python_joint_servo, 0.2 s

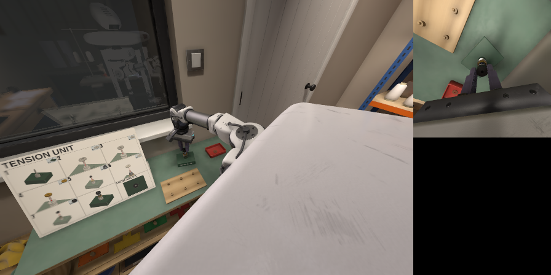R joints 83 105 -103 82 -73 79 64, 669 -404 94, 1 0 -100, 93 37 0, 24. Torso joints 606. Base. Camera 225 -65 609, 50 -60 -62, -76 -64 0
arm.servo_j([1.453, 1.833, -1.798, 1.433, -1.277, 1.384, 1.113])
arm.gripper.move(0.024)
torso.move(0.606)
base.move(0.000, 0.000, 0.000)

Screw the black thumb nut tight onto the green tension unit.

arm.servo_j([1.443, 1.863, -1.839, 1.434, -1.241, 1.353, 1.585])
arm.gripper.move(0.018)
